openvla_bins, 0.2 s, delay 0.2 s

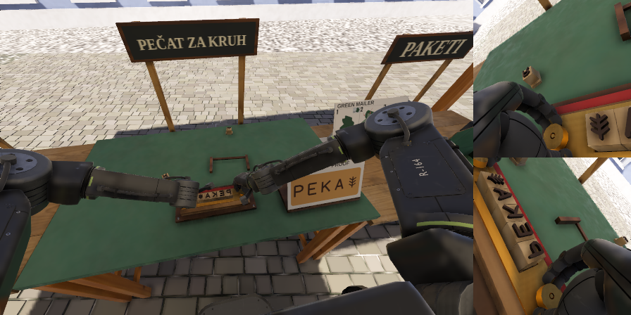R 20 133 655, 2 70 72, -60 -57 56, 27, tips 12 20 104, 20 59 105, 5 60 105, -8 33 53, -18 33 47. L -182 159 630, 3 70 72, 65 53 -54, 27, tips 13 -21 104, 20 -59 105, 5 -61 105, -8 -34 52, -18 -33 47. Base. Camera 612, 0 -69 -73

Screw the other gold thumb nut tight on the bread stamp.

127 128 128 127 141 142 26 128 129 127 128 129 128 128 128 128 128 128 128 128 128 128 127 128 128 128 141 142 71 128 128 128 127 130 128 128 131 128 128 128 128 128 128 128 128 128 128
